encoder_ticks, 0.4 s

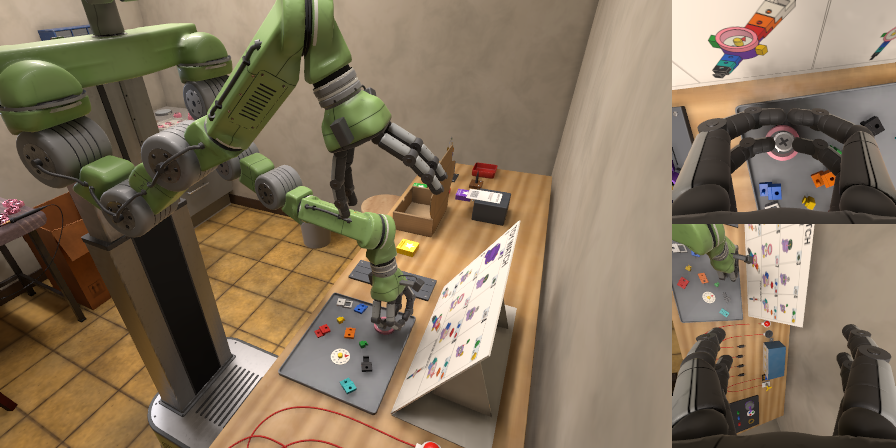R joints -9 55 62 18 127 142 129, 694 -94 487, 41 11 -90, 90 8 42, 126, tips 18 -74 147, 18 74 147, -18 74 147, -18 -74 147. L joints -13 19 45 29 27 -93 122, 665 72 45, 26 -4 -96, -15 -99 0, 1, tips 18 11 128, 18 -7 128, -18 -17 130, -18 17 130. Torso joints 724. Base. Camera 866 -565 748, -41 74 -53, 89 46 -5
1951,2678,2751,2258,3496,3668,3511,126,18,-74,147,18,74,147,-18,74,147,-18,-74,147,1905,2267,2556,2378,2350,995,3431,1,18,11,128,18,-7,128,-18,-17,130,-18,17,130,724,0,0,2048

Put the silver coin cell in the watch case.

1951,2678,2749,2258,3497,3667,3512,126,18,-74,147,18,74,147,-18,74,147,-18,-74,147,2026,2089,2685,2469,2396,935,3390,1,18,11,129,18,-7,128,-18,-11,128,-18,12,127,724,0,0,2048
